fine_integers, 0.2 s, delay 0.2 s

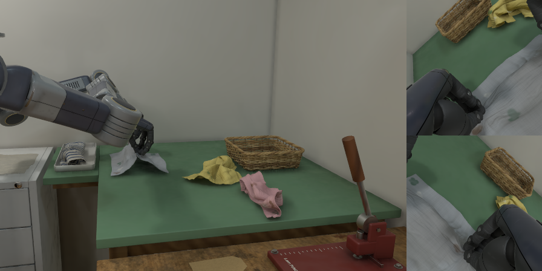R 580 118 74, 5 6 -100, 98 -17 4, 0, tips 16 38 123, 21 47 125, 4 43 124, -12 47 122, -28 49 110. L 641 281 75, -1 -8 -100, -83 55 -4, 0, tips 15 -44 123, 22 -49 125, 6 -48 126, -12 -47 122, -28 -48 110. Base. Camera 2 -941 385, 60 77 -21, 79 -62 2
57969,11820,7401,-23871,-20150,-1273,0,1570,3762,12301,2149,4742,12473,401,4302,12362,-1239,4664,12152,-2796,4913,10960,64053,28115,7539,14586,-27319,1050,0,1537,-4380,12257,2199,-4900,12528,565,-4772,12580,-1244,-4722,12189,-2797,-4844,10953,0,0,0

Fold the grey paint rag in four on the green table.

57965,11804,11244,-23875,-20159,-1253,0,1991,6983,10513,1786,2608,11319,528,3638,11957,-1240,4739,12150,-2789,4909,10959,64059,28092,11352,14584,-27315,1058,0,2061,-7564,10367,1799,-2705,11385,483,-3618,11884,-1243,-4741,12187,-2788,-4840,10953,-2,0,-1
